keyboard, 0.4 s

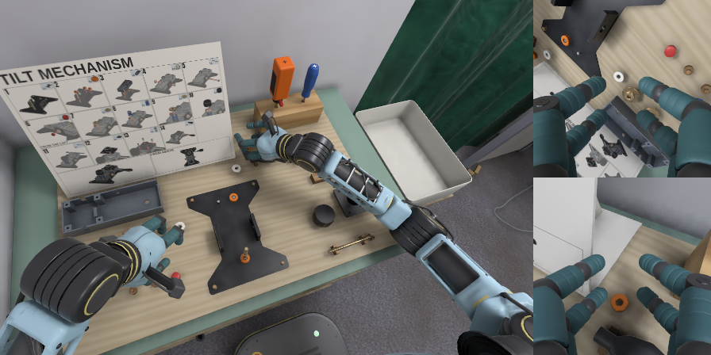R 14 621 459, -64 54 54, 65 0 76, 30, tips 19 -23 131, 19 23 131, -19 23 131, -19 -23 131. L -133 531 136, 15 91 39, -47 42 -78, 29, tips 19 23 132, 19 -22 131, -19 -22 131, -19 23 131. Base. Camera 692, 9 87 48, 99 -11 0

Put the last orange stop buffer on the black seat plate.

R> a1 f23 s2
